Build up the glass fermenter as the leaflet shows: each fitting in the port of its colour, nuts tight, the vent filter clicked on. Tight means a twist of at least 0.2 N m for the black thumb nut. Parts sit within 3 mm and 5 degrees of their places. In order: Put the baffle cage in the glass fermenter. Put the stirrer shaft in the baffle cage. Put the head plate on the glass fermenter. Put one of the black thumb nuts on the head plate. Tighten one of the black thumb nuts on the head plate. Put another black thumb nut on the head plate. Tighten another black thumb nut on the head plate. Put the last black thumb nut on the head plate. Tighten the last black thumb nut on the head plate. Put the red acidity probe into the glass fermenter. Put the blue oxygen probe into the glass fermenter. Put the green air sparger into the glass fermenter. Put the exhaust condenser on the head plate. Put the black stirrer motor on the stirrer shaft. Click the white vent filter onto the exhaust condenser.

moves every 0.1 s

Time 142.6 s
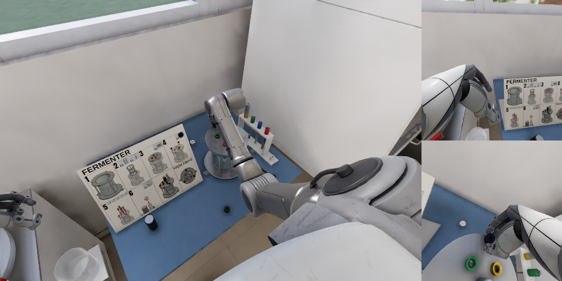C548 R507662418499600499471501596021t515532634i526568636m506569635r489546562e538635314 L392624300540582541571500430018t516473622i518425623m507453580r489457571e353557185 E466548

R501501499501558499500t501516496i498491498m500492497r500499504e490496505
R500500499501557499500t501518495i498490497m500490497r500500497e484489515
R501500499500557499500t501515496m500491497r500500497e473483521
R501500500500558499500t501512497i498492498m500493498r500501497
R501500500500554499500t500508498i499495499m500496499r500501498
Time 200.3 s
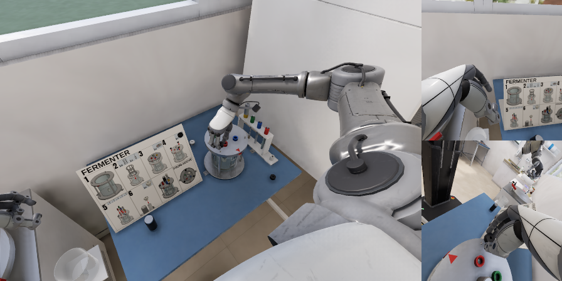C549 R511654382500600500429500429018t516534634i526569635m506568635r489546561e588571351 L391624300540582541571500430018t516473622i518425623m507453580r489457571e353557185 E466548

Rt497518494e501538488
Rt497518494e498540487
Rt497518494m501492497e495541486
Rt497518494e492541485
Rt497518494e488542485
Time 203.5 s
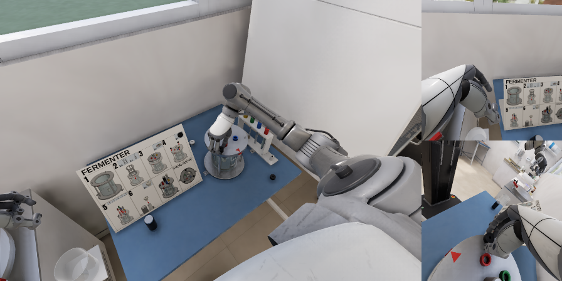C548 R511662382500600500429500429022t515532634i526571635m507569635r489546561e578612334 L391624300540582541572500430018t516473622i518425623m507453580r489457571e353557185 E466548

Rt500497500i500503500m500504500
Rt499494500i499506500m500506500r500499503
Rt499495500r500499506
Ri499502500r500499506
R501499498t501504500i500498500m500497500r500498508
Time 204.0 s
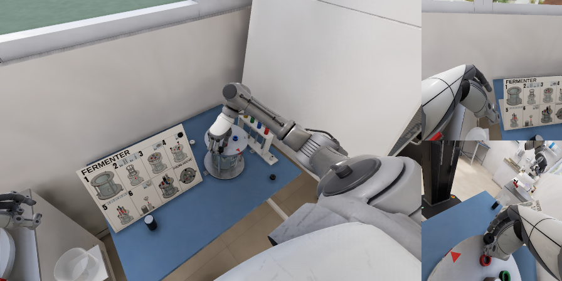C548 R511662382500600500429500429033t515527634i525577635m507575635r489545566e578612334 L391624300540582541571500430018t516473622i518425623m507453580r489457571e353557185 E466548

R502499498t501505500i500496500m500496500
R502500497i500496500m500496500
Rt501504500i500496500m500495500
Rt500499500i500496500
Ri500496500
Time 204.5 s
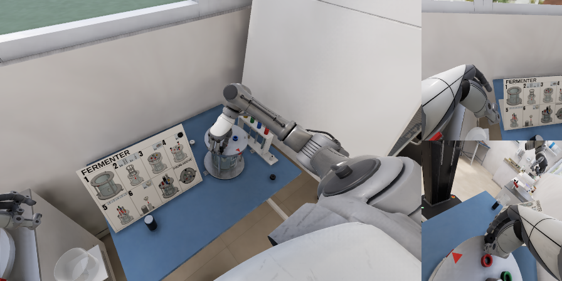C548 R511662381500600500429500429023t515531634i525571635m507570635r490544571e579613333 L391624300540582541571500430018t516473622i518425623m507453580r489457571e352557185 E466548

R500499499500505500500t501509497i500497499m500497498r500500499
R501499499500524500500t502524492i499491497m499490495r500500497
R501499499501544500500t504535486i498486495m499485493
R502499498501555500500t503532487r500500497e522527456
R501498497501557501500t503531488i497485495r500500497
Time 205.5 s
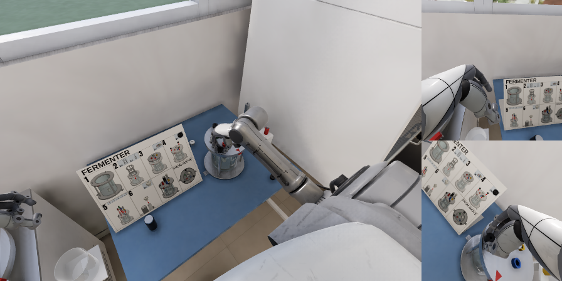C548 R511662381500600499426500567018t516534634i525569635m506567635r490544563e579637298 L391624300540582541571500430018t516473622i518425623m507453580r489457571e352557186 E466548

R499499498501556499500t500515495i499494498m500494497
R499499499500556499500t500514496i499493498m500494498r499501498
R499499499500557499500t500514496e452509494
R499499499500557498500t500517494i499491497m500492497r500502499e469500512
R500499499501552498500t500513496i499493498m500494498r500501500e475496520
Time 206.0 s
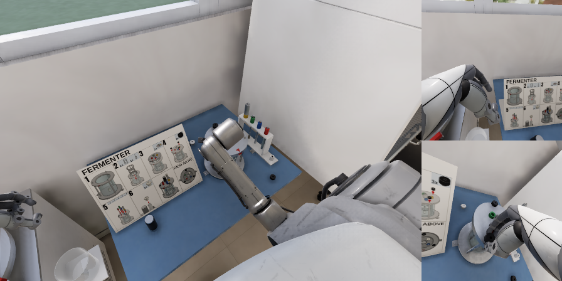C548 R512662381499600499506501600019t516534634i525569635m506568635r489546561e555645290 L391624300540582541572500430018t516473622i518425623m507453580r489457571e353557186 E466548

R500498499501535498500t500504499i500498499m500498499r500499500
R500498500500511499500t500499500i500501500m500501500
R501499500500480499500e525498504
R502499500500457500500t500499500i499501500m500501500
R503499499500445500500i500502500m500501500e568487508
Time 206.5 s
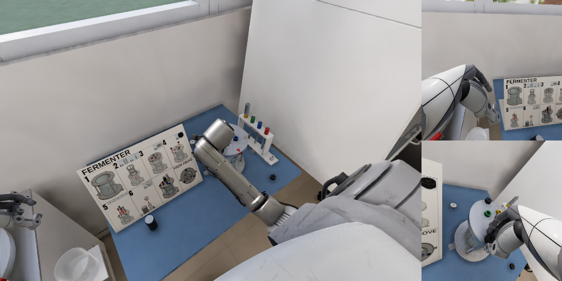C548 R512662381501600500517500599022t515531634i526570635m506570635r489545561e561643293 L391624300540582541571500430018t516473622i518425623m507453580r489457571e353557186 E466548

R502499499500443501500t500497500i500504500m500503500
R502500500500443501500t499494500i500505501m500505500r500499504
R501499500499443502500t499495500r501499506
R501498500499443502500i500501500
R502498500499443502500r500499506
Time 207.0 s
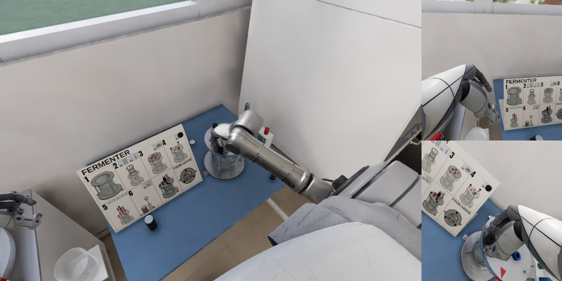C548 R511662381502600500426501567033t515526634i526576635m506575635r490544566e592627306 L391624300540582541571500430018t516473622i518425623m507453580r489457571e352557186 E466548

R502498500499443502500r500500505e529446549
R502498500499444502500t500502500i500499500m501498500r500500504
R501498500499444502500t501504500i500497500m501496500r500500502e492463547
R501498501499444501500m500496500
R500497500499443501500t501504500i500496500m500495500
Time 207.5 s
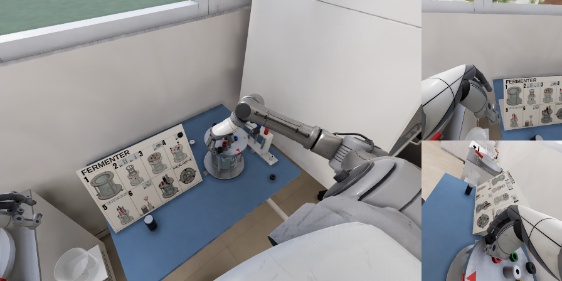C548 R511663381501600501403501474027t515529634i526573635m507572635r489543571e596606329 L391624300540582541572500430018t516473622i518425623m507453580r489457571e352557186 E466548

R499497500498448501500i500497500m500496500
R499497500498465500500t500503500i500496500
R500497499499484500500t500506499i499498500m500497499
R501498498500495500500t502521493i498491497m499491496r500501497
Rt504534486i498485495m499485493r500500497
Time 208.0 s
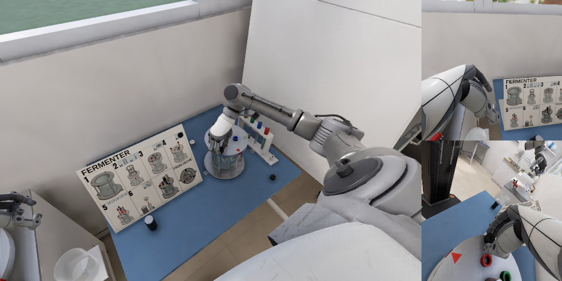C549 R512662381499600500429500430020t516532634i525569635m507568635r489543571e586601338 L391624300540582541571500430018t516473622i518425623m507453580r489457571e353557185 E466548

Rt503531487r500500497
Rt503530488i498485495r500500497
R500498498500505499500t502527490i498487496m500487495r500500497
R500498498500524499500t502525491i498488496m500488495r500500497
R501499498500544500500t501520493i498491497m500491496r500501497
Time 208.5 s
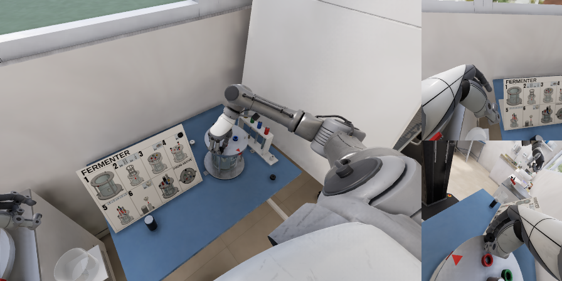C549 R512662381500600500425500434018t516534634i526568635m507567635r489544566e588602336 L391624300540582541571500430018t516473622i518425623m507453580r489457571e353557185 E466548

R502499498500555501500t501518494i498492498m499492497r500501497e535516463
R502499498501557501500t501516495i499493498m499493497r500501497
R501499498501557501500t500514496i499493498m499493498r500501497e519528457
R500499498501557501500t500513496e504539455
R499499498501557500500t500514496r500501499
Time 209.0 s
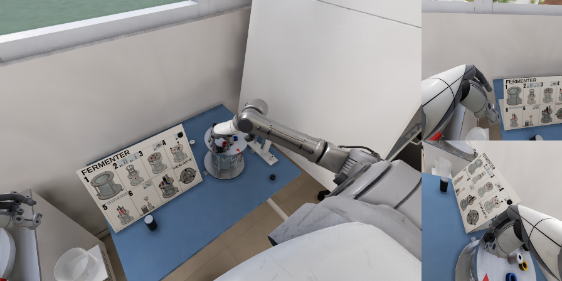C548 R512662382500600499405501532019t516533634i526569635m506568635r489545561e600614317 L391624300540582541571500430018t516473622i518425623m507453580r489457571e352557186 E466548

R499499498501557500500t500515496m500493497r500501499e469553454
R499498498501557500500t500516495
R499499498501557500500t500517495i499492498m500492497
R499499499501557499500t500516495
R499499499501557498500t500516495
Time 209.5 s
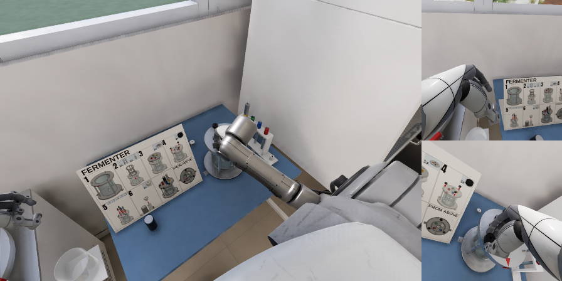C548 R511662381499600499475501597018t516533634i526569635m506567635r489546560e578638297 L391624300540582541572500430018t516473622i518425623m507453580r489457571e352557186 E466548

R499499499501557498500t500516496
R499499499501552498500t500511497i499495498m500495498
R499499499500535498500t500503499i500499499m500499499
R500499499500512499500t500500499i500501500m500501500
R501499499500481499500t500499500e524497503
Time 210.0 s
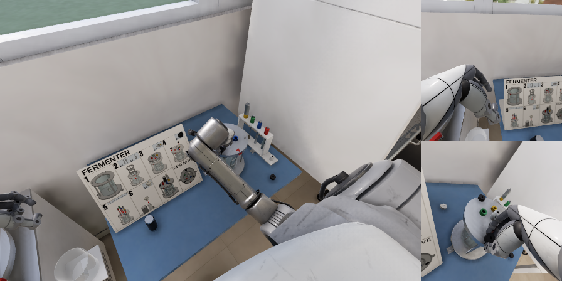C548 R511662381500600500544500590020t516533634i526569635m506569635r489546560e553644294 L391624300540582541572500430018t516473622i518425623m507453580r489457571e353557186 E466548

R502499499500457500500t500499500i500501500
R503499499500445500500t500499500i500501500m500500499
R502499500500443501500t499497500i500503500m500503500e570476515
R501499500500443501500t499495500i500506500m500507500r500499504
R501498500500443501500i499505500r500497506
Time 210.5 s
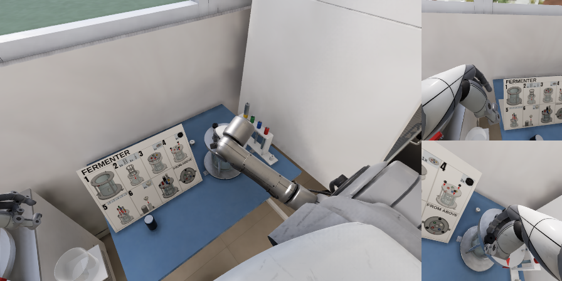C548 R511663381502600500458501591028t515529634i526573635m506573635r489546561e583634300 L391624300540582541572500430018t516473622i518425623m507453580r489457571e352557186 E466548

R501498500499443502500i499503500m500503500r500498508
R502498500499443502500r500498507
R502498500499443502500r500500505e526445548
R502498501499444502500t500502500i500499500m501498500r500500503
R501497501499444502500t501504500i500496500m501495500e488464546
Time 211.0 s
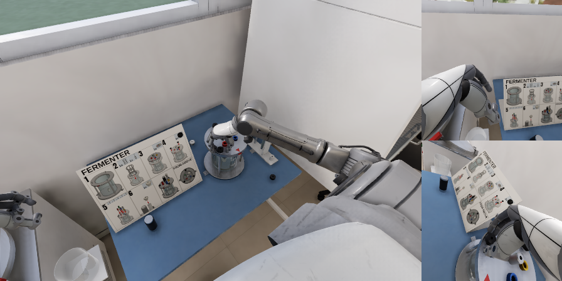C548 R511663381502600501401502513033t515526634i525576635m507575635r489544570e601609322 L391624300540582541572500430018t516473622i518425623m507453580r489457571e352557186 E466548

R500497501499444502500m500495500r500500501
R499497500498443501500t501503500i500496500m500495500
R499497500498448500500t500503500i500496500m500496500
R499496500499465500500i500496500m500499500
R500497499499489500500t500499500i500501500m500499500
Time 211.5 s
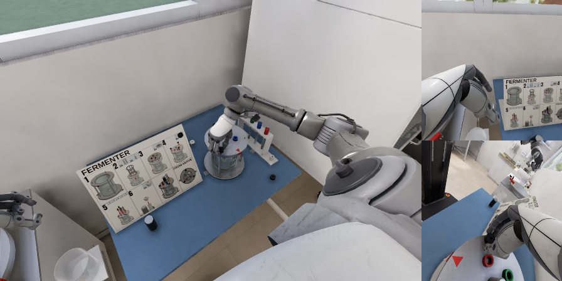C549 R512663381500600501426500432022t515531634i525570635m507569635r489544571e587600338 L391624300540582541572500430018t516473622i518425623m507453580r489457571e353557185 E466548

R502498498499520500500t501514496i499494498m499493497r500500498
R502499498500543500500t502525491i498489496m499488494r500500497
R502499498500554500500t502521493i499490497m499489495r500500497e535514466
R501499498500557500500t502522493i499489497m500489496r500500497
R500499498501557501500t502525491i499487496m500487495r500500497e521526459
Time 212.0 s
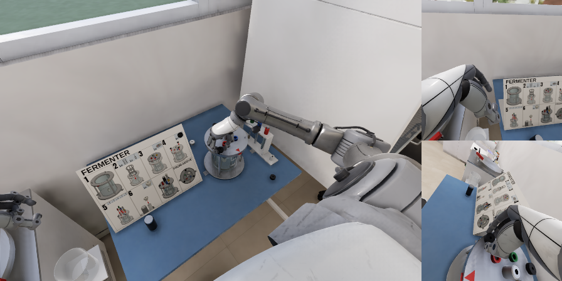C549 R511662381501600499400501493018t516534633i525569635m506567634r489544568e599604327 L391624300540582541571500430018t516473622i518425623m507453580r489457571e352557185 E466548

R500499497501557501500t502527489i498486495m500486494r500500497
R500499497501557501500t502529488m499485493r500500497e489550453
R499499498501557500500t502526490i498488496m499487494r500501497
R499498498501557500500t501523492m500488495r500501497
R499498498501557499500t501521493i498489497m500489496r500501497
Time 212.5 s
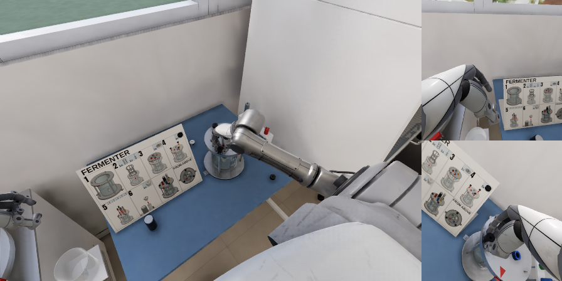C548 R511662381500600499432501573017t516534633i526569635m506567634r489544564e593627305 L391624300540582541571500430018t516473622i518425623m507453580r489457571e352557186 E466548

R499499498501557499500t501520493i498490497m500490496r500501498
R499499499501558499500t500518494i498491497r500501498
R499499499501558499500t500516495i498492498m500491497r500501499
R499499499501552498500t500511497i499495499m500494498
R499499499500534498500t500504499i500499500m500498500
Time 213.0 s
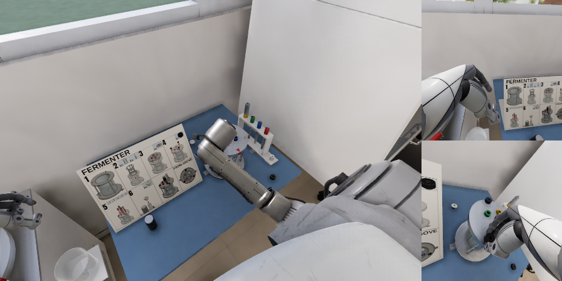C548 R512662381499600500533500594019t516533634i525569635m506567635r489546560e560642296 L391624300540582541572500430018t516473622i518425623m507453580r489457571e353557186 E466548

R500499499500516498500t500500499i501500500m500501500r500499501
R500499499500505499500t500500499i500501500
Rt500499500
Ri500501499m500501499
Rt500497500i500503499m500503499
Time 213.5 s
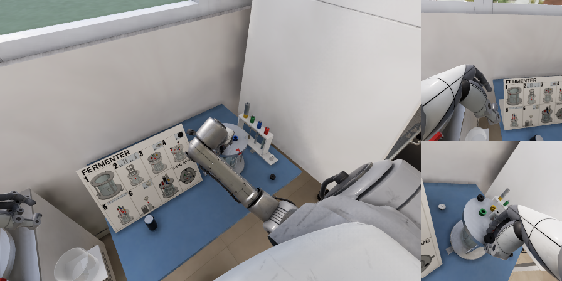C548 R511662381500600500546500589023t515531633i526571635m506570635r489545561e554643297 L391624300540582541572500430018t516473622i518425623m507453580r489457571e353557186 E466548

Rt499495500i500506500m500506499r500499503
Rm500507500r500499506
R502499500t499497501i500503501m501504501r500499506
Ri500500501m501501501r500500506
R502500500i500499500r500500504
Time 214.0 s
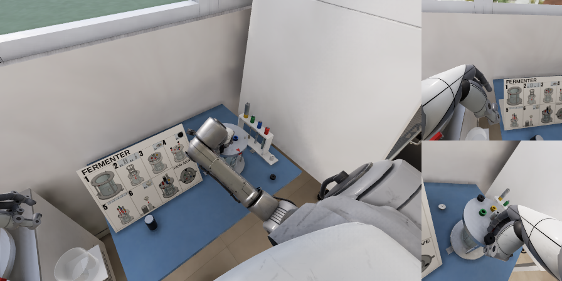C548 R511662381500600500546500589034t515526634i526577635m507577635r489544568e554643297 L391624300540582541571500430018t516473622i518425623m507453580r489457571e353557186 E466548

Rm500499500r500500503
hold
hold
R501499500500486500500
R502499500500465500500e543493501
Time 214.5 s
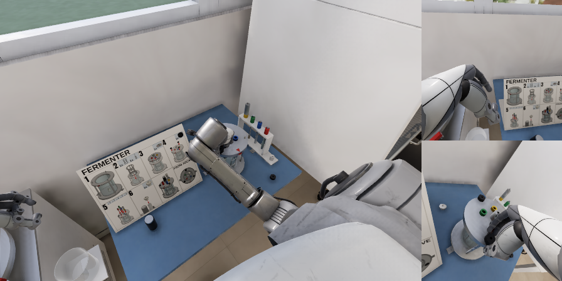C548 R511662381500600500540500592033t515526634i526576635m507576635r489544571e557643296 L391624300540582541572500430018t516473622i518425623m507453580r489457571e353557186 E466548

R503499499500449500500
R503500499500444501500
R503500500500443502500e569469518
R502499500499443502500
R501498499499443502500
